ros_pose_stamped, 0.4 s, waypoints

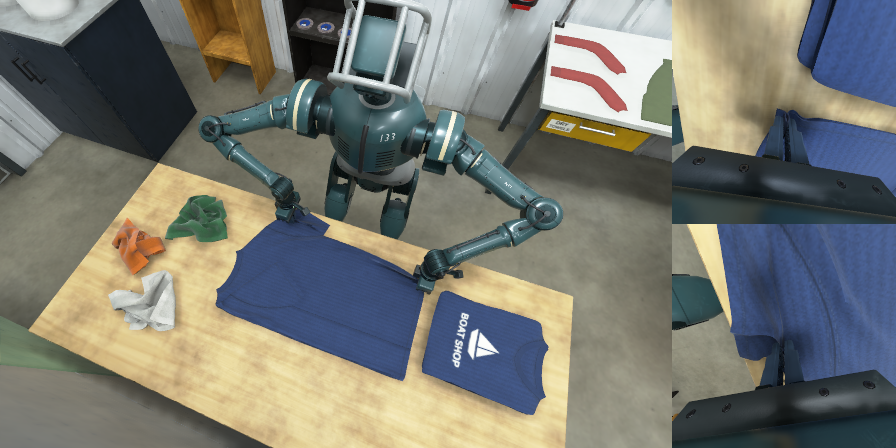R 252 -234 814, 0 2 -100, 100 -1 0, 4. L 340 294 815, 0 -1 -100, 100 -2 0, 5. Base. Camera 765 163 1936, -43 -18 -88, -34 94 -3
right_pose: {position: {x: 0.2522, y: -0.2339, z: 0.8144}, orientation: {x: -0.711, y: -0.703, z: -0.007, w: 0.008}}
right_gripper: {position: 0.0043}
left_pose: {position: {x: 0.3400, y: 0.2944, z: 0.8145}, orientation: {x: 0.714, y: 0.700, z: -0.004, w: 0.001}}
left_gripper: {position: 0.0048}
base: {forward: 0.0000, left: 0.0000, turn_left: 0.000}

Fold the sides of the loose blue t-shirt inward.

right_pose: {position: {x: 0.2543, y: -0.2342, z: 0.8185}, orientation: {x: -0.711, y: -0.703, z: -0.004, w: 0.005}}
right_gripper: {position: 0.0065}
left_pose: {position: {x: 0.3410, y: 0.2954, z: 0.8155}, orientation: {x: 0.714, y: 0.701, z: -0.004, w: 0.001}}
left_gripper: {position: 0.0066}
base: {forward: -0.0002, left: 0.0001, turn_left: 0.000}
